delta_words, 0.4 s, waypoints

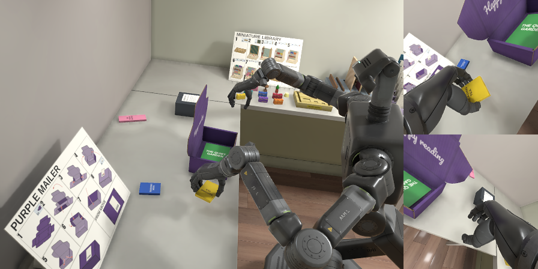R 240 740 1370, 0 100 0, -98 0 22, 43, tips 15 18 125, 21 76 125, 4 76 125, -13 77 121, -27 79 109. L 94 786 844, 0 100 0, 86 0 -51, 54, tips 16 -12 124, 21 -81 125, 4 -81 125, -12 -82 122, -27 -76 109. Base. Camera 1658, 5 56 83, 100 -9 0

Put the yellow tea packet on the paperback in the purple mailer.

R away 1 close 1t500500500i500501500m500501500r500500500l500500500 L right 15 up 15 away 159 ccw 13 close 14t500486499i500508500m500505499r500501500 B500500500
